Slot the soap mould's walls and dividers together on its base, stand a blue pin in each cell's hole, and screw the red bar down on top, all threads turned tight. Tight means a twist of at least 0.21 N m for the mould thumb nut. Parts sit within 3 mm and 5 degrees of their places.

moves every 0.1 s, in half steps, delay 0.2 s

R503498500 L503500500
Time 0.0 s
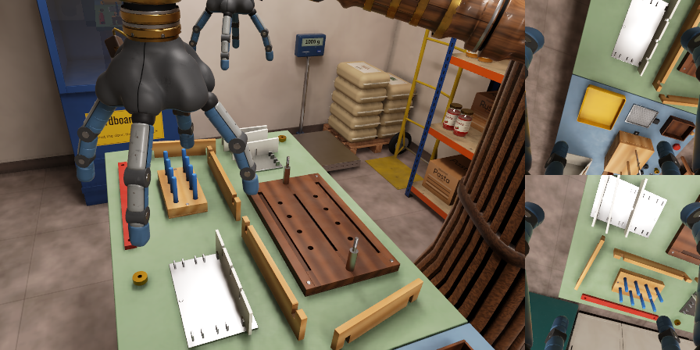C533 R480576524500600500493500400196t500390679i609500679m500609679r391500679e554522597 L472572355500600500507500600196t500610679i610500679m500390679r390500679e526515443

hold
R503500497
R503500497e494500495 Le497500495
Re495496496 L503500497e495496496
Re494494498 Le495494496
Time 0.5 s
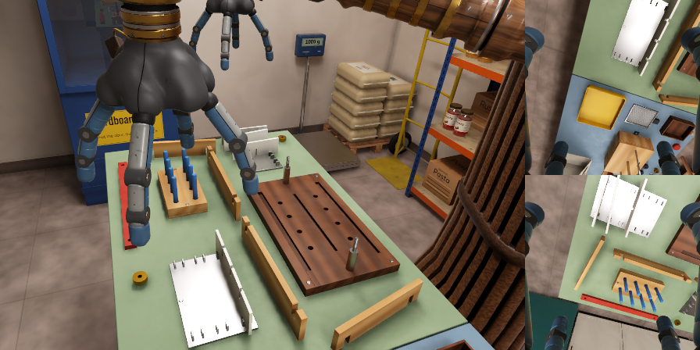C533 R480577524500600500493500400196t500390679i609500679m500609679r391500679e554522597 L472572355500600500507500600196t500610679i610500679m500390679r390500679e526515443

Re494494498 Le496494499
Re494492498 Le496492499
Re495490496 Le496490499
Re495488496 Le496490499
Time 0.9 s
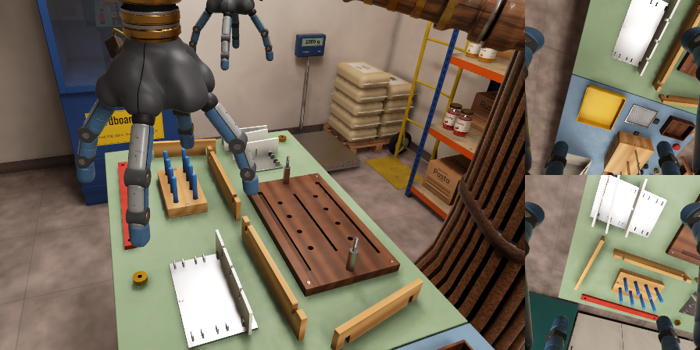C533 R480576524500600500493500400196t500390679i609500679m500609679r391500679e554520598 L472572355500600500507500600196t500610679i610500679m500390679r390500679e526513443

Re495486496 Le496488499
Re495486496 Le496486499
Re495486496 Le496486499
Re495484496 Le496484499
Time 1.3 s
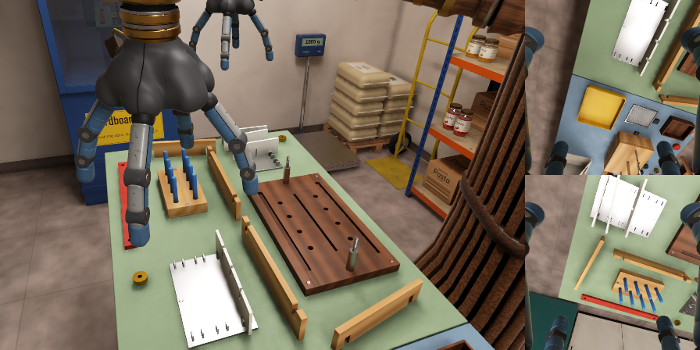C533 R480576524500600500493500400196t500390679i609500679m500609679r391500679e554516598 L472573355500600500507500600196t500610679i610500679m500390679r390500679e525510444

Re495482496 Le495484496
Re495484496 Le497486497
Re495488496 Le497488497
Re495488496 Le497486497
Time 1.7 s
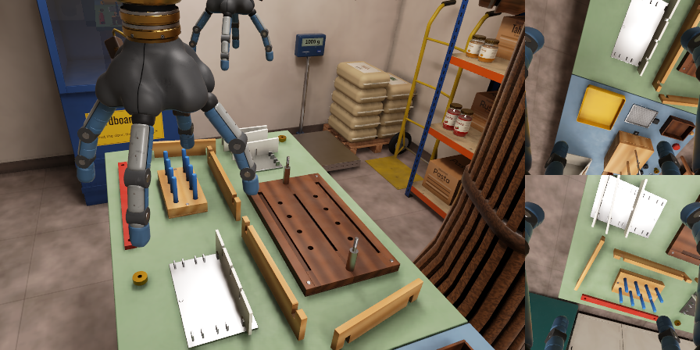C533 R480577524500600500493500400196t500390679i609500679m500609679r391500679e554512599 L472573355500600500507500600196t500610679i610500679m500390679r390500679e525505444

Re495484496 Le497486497
Re497484495 Le497484497
Re497482495 Le497484495
Re495482493 Le497484495
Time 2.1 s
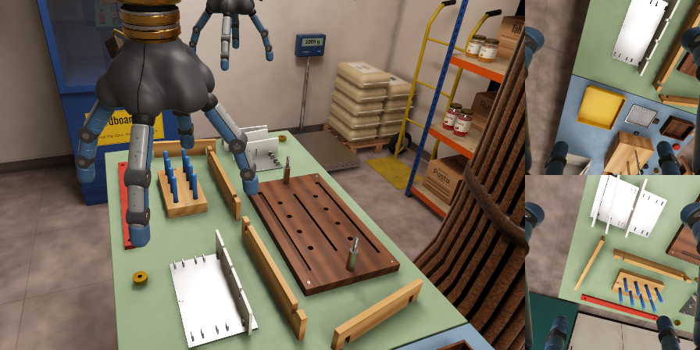C533 R480577524500600500493500400196t500390679i609500679m500609679r391500679e554508599 L472573355500600500507500600196t500610679i610500679m500390679r390500679e525501445

Re495484493 Le497486495
Re495488493 Le498488496
Re495490493 Le498490496
Re495490493 Le498492496
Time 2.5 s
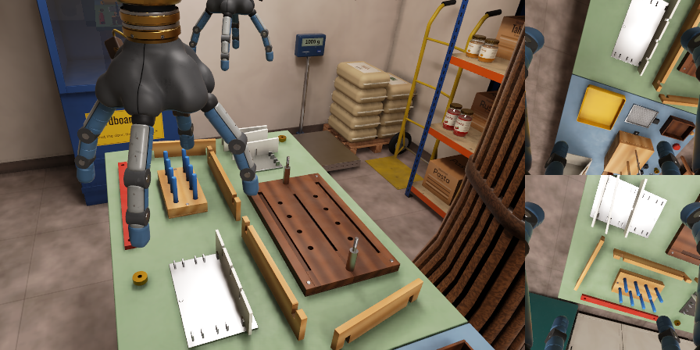C533 R480577524500600500493500400196t500390679i609500679m500609679r391500679e554504599 L472573355500600500507500600196t500610679i610500679m500390679r390500679e525497445

Re495492493 Le498494496
R504496498e495496493 L503496497e498496493
Re495498493 Le498498493
hold
